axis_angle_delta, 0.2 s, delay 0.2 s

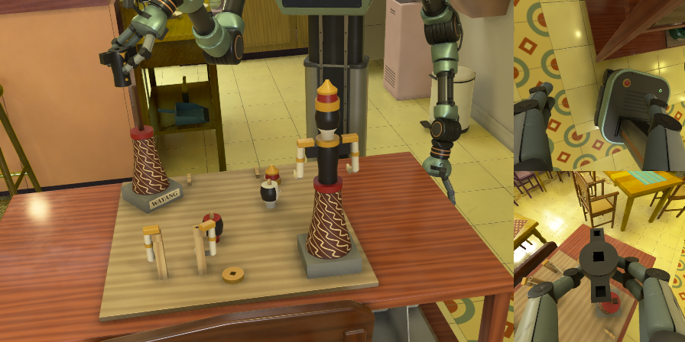R 703 -319 1195, 67 -38 -64, -49 -87 0, 32, tips 0 -25 145, 12 24 146, -12 23 147. L 107 339 578, 29 -13 -95, 16 -97 19, 126, tips 0 75 145, 12 -74 147, -12 -74 147. Base. Camera 1801 366 1571, -84 -30 -46, -30 95 -6

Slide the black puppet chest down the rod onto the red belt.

right position: -4.5 -0.2 -0.9; rotation: 0.19 0.90 -0.40 1.1; gripper: 1.7; thumb: 0.0 2.1 -0.7; index: 0.0 -1.6 -0.5; middle: 0.0 -1.8 -0.6
left position: 0.0 0.0 0.0; rotation: 0.60 -0.80 -0.02 0.1
base: 0.0 0.0 0.0
